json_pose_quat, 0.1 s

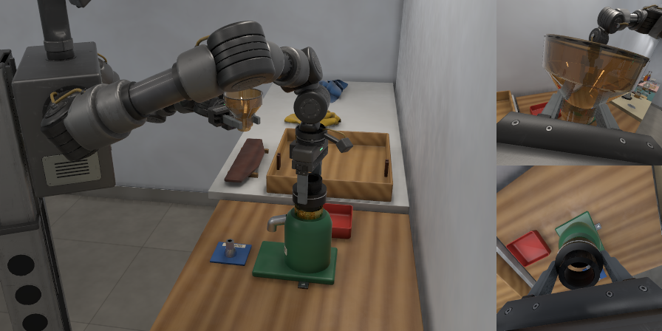R 558 -303 989, -1 0 -100, -67 -74 0, 77. L 506 22 1049, 34 -94 0, -94 -34 0, 50. Base. Camera 134 -1313 1553, 24 88 -42, 96 -28 -2
{"right": {"position": [0.558, -0.303, 0.989], "rotation": [0.001, -0.934, 0.357, 0.004], "gripper": 0.077}, "left": {"position": [0.506, 0.022, 1.049], "rotation": [0.406, 0.580, -0.406, 0.578], "gripper": 0.050}, "base": [0.000, 0.000, 0.000]}

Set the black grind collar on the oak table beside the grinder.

{"right": {"position": [0.557, -0.310, 1.014], "rotation": [0.000, -0.929, 0.370, 0.004], "gripper": 0.066}, "left": {"position": [0.505, 0.023, 1.050], "gripper": 0.040}}
